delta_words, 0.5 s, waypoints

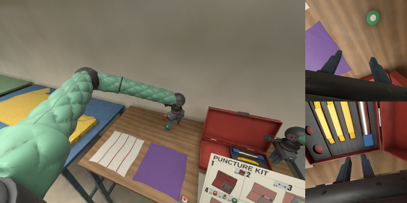R 699 670 380, 0 100 0, 36 0 93, 24. L 149 604 595, -1 100 0, 87 1 48, 68. Base. Camera 755, 0 56 83, 100 0 0

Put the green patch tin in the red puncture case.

R right 53 up 6 near 19 tipaway 0 L left 16 down 89 away 100 cw 18 open 14 B500500500
